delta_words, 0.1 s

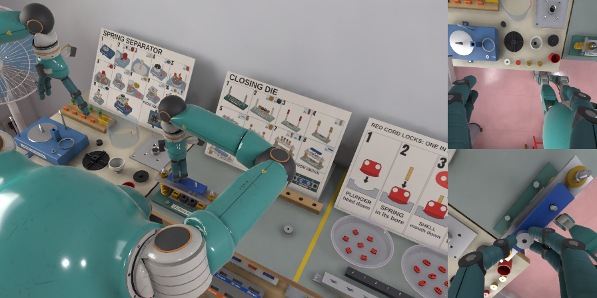R -111 857 771, 0 100 0, 26 0 -97, 15, tips 0 -15 145, 12 16 146, -12 17 146. L -416 666 852, 0 100 0, 87 0 -49, 126, tips 0 75 145, 12 -74 147, -12 -74 147. Base. Camera 1794, 2 70 71, 100 -3 0

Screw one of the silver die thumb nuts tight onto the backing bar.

R right 0 cw 30 close 14t500527485i500479490m500477490 L up 1 tipaway 0 B500500500
